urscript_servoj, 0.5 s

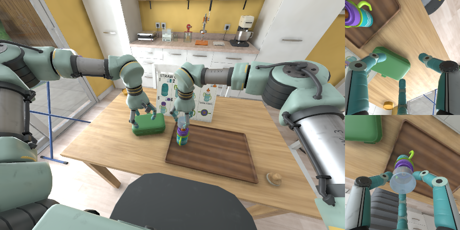R joints 104 2 -106 79 -101 93 -40, 513 50 189, 0 0 -100, -10 -100 0, 49, tips 0 -32 146, 29 17 146, -28 16 146. L joints 117 46 -117 111 -102 92 -157, 460 243 216, 0 0 -100, -99 15 0, 80, tips 0 48 147, 42 -24 147, -41 -24 147. Torso joints 323. Base. Camera 107 19 612, 71 15 -69, 21 -98 0
servoj([1.8144, 0.0421, -1.8541, 1.3708, -1.7610, 1.6277, -0.6985]) # right
rq_move(167) # right
set_thumb([0.000, -0.032, 0.146]) # right
set_index([0.029, 0.017, 0.146]) # right
set_middle([-0.028, 0.016, 0.146]) # right
servoj([2.0444, 0.8026, -2.0446, 1.9399, -1.7876, 1.6037, -2.7421]) # left
rq_move(111) # left
set_thumb([0.000, 0.048, 0.147]) # left
set_index([0.042, -0.024, 0.147]) # left
set_middle([-0.041, -0.024, 0.147]) # left
set_torso([0.323])
set_base([0.000, 0.000, 0.0000])

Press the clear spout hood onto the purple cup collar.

servoj([1.7531, 0.0463, -1.8776, 1.3808, -1.7954, 1.5734, -0.6628]) # right
rq_move(193) # right
set_thumb([0.000, -0.003, 0.132]) # right
set_index([-0.006, -0.007, 0.125]) # right
set_middle([0.005, -0.004, 0.127]) # right
rq_move(110) # left
set_middle([-0.042, -0.024, 0.147]) # left
set_base([0.000, 0.000, -0.0001])
